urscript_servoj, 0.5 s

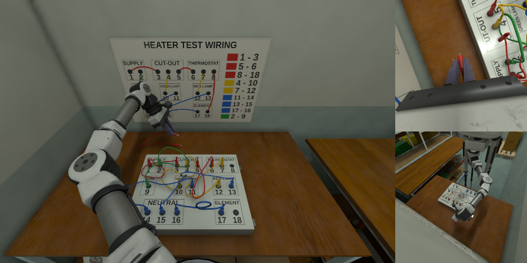R joints -49 88 80 58 68 97 87, 845 120 132, -8 -48 -87, -99 16 0, 11. Torso joints 672. Base. Head 0 39. Camera 255 0 614, 78 0 -63, 0 -100 0
servoj([-0.8494, 1.5302, 1.3895, 1.0138, 1.1860, 1.6909, 1.5138])
rq_move(229)
set_torso([0.672])
set_base([0.000, 0.000, 0.0000])
set_head([0.0010, 0.6835])

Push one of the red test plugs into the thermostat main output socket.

servoj([-0.8183, 1.8153, 1.4366, 1.4116, 1.3095, 1.7282, 1.1332])
rq_move(255)
set_base([0.000, 0.000, 0.0001])
